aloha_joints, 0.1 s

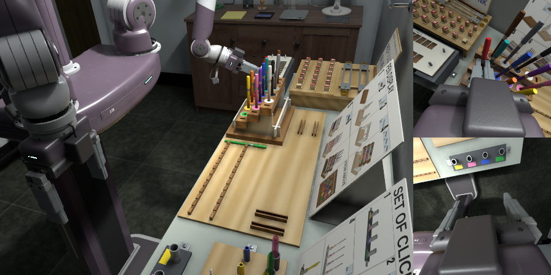R joints 39 -1 20 132 0 29 -39, 250 -341 1095, 0 0 -100, 0 -100 0, 94. L joints 66 53 26 117 -49 -74 -5, 356 461 963, 88 20 -44, 28 -95 13, 8. Torso joints 816. Base. Camera 612 -634 1459, -33 76 -56, 93 35 -8
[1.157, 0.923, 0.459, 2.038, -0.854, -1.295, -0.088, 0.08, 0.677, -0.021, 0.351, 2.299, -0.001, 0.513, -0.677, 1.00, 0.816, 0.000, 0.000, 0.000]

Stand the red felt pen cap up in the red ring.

[1.157, 0.922, 0.460, 2.039, -0.854, -1.296, -0.090, 0.00, 0.677, -0.021, 0.351, 2.299, -0.001, 0.513, -0.677, 1.00, 0.816, 0.000, 0.000, 0.000]
